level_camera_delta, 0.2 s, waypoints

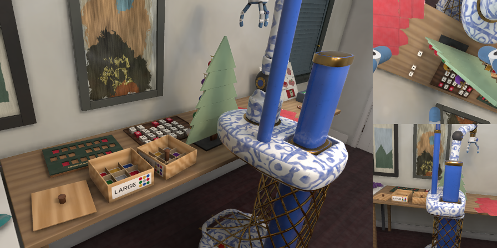R 341 96 1360, 6 100 -5, -83 2 -56, 122, tips 0 -69 147, 60 34 147, -60 34 147. Base. Camera 707, 2 43 90, 100 -6 0

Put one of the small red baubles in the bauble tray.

R444519507496512495485t500505500i490495500m509495500 B500500500
